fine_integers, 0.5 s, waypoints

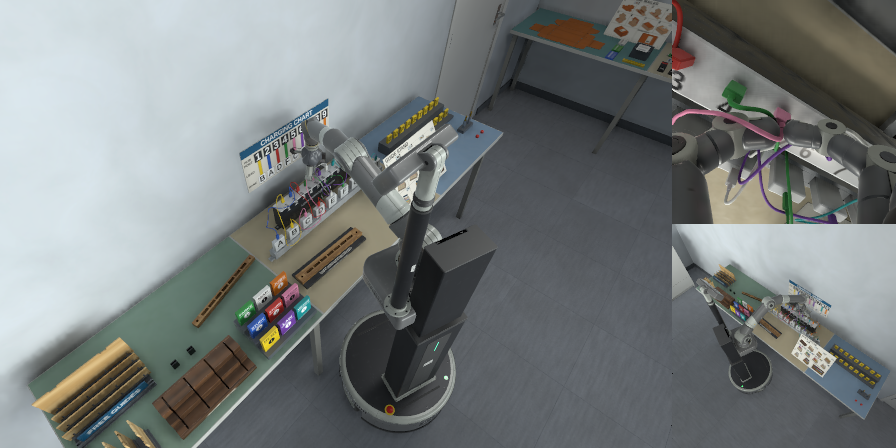R 773 97 155, 3 4 -100, 79 -62 0, 2, tips 0 -16 155, 30 121 161, 0 9 156, -30 118 163. Base. Camera -527 623 1442, 58 -29 -76, -45 -89 0
77340,9671,15467,-28022,-13589,-749,175,0,-1563,15522,3034,12085,16050,0,942,15644,-3034,11793,16288,0,0,0

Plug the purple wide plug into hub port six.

77238,9448,14417,-28035,-13477,-709,1293,0,-1820,16028,3034,12522,15640,0,1859,16190,-3034,12456,15754,25,3,-8
